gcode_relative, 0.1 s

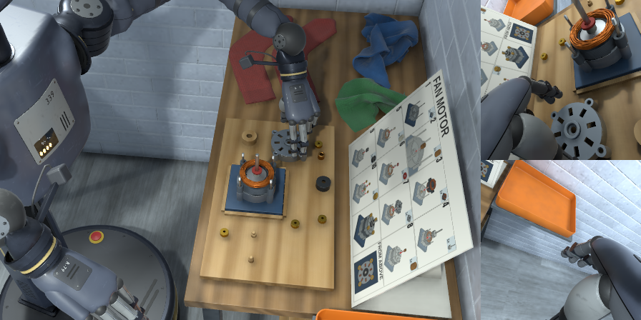R 404 -271 277, 0 0 -100, 100 0 0, 96, tips 15 -12 123, 21 106 124, 4 106 125, -13 107 122, -28 104 102. L 494 332 62, 0 0 -100, -59 80 0, 96, tips 15 9 124, 23 -103 125, 7 -103 125, -10 -41 66, -21 -39 60. Camera 721 -523 1049, -24 58 -78, 92 38 0

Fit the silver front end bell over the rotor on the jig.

T2 G91 G1 X-0.9 Y-0.3 Z-6.3
